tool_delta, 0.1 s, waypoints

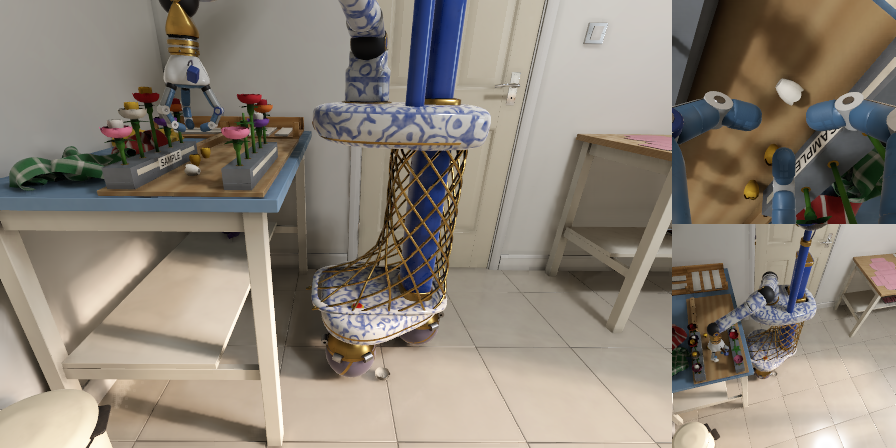R -319 97 755, -5 100 0, -100 -5 0, 35, tips 0 -26 133, 22 13 133, -22 13 133. Base. Camera 1015, 0 39 92, 100 -1 0

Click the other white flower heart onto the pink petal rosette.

R491516556505500500499t500500501i500500500m500500500 B500500500
